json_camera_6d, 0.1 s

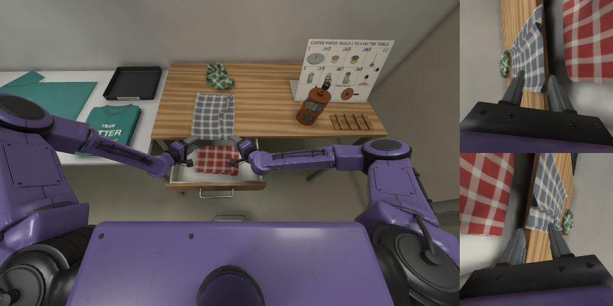R 27 -55 739, -46 -46 76, -32 -71 -62, 42. L -171 -49 729, 47 -47 75, -23 75 62, 42. Base. Head 0 62. Camera 1522, 0 -47 -88
{"right": {"position": [0.027, -0.055, 0.739], "rotation": [-0.828, 0.531, -0.181, -0.323, -0.714, -0.621], "gripper": 0.042}, "left": {"position": [-0.171, -0.049, 0.729], "rotation": [0.851, 0.464, -0.247, -0.229, 0.751, 0.620], "gripper": 0.042}, "base": [0.000, 0.000, 0.000], "head": [0.001, 1.083]}

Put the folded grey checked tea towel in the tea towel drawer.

{"right": {"position": [0.006, -0.044, 0.764], "rotation": [-0.856, 0.467, -0.222, -0.199, -0.693, -0.692], "gripper": 0.042}, "left": {"position": [-0.192, -0.044, 0.761], "rotation": [0.866, 0.443, -0.233, -0.196, 0.728, 0.657], "gripper": 0.042}, "base": [0.000, 0.000, 0.000], "head": [0.001, 1.082]}
